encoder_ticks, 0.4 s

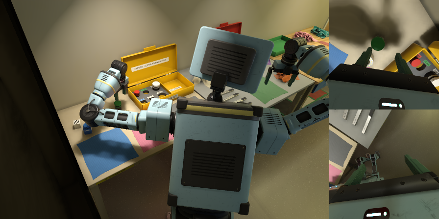R joints 37 130 32 108 139 -102 35, 359 -345 1111, 0 0 -100, 0 -100 0, 110. L joints 20 85 38 114 89 -113 88, 386 523 902, 4 7 -100, 92 -38 0, 65. Torso joints 270. Base. Camera -641 172 1742, 74 5 -67, 10 -99 4
2470,3522,2411,3276,3632,884,2444,110,2278,3010,2482,3340,3065,766,3045,65,270,0,0,2048

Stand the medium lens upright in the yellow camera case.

2470,3523,2412,3275,3632,883,2444,110,2204,2965,2574,3344,3029,734,3005,65,270,0,0,2048
